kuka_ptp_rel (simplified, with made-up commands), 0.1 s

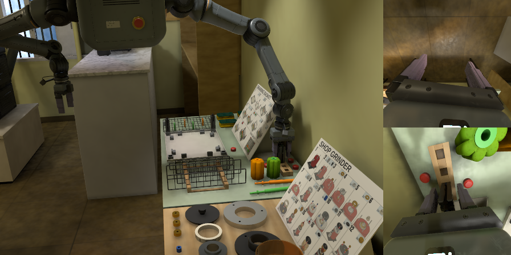R joints -15 71 -111 65 35 2 106, -162 -623 59, 0 0 -100, 11 99 0, 48. L joints 45 73 -80 131 -71 -31 36, 250 310 251, 0 0 -100, 96 -28 0, 94. Torso joints 617. Base. Camera -1559 19 742, 93 -16 -34, -19 -98 -4

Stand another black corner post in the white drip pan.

R: GRIP(8.3)
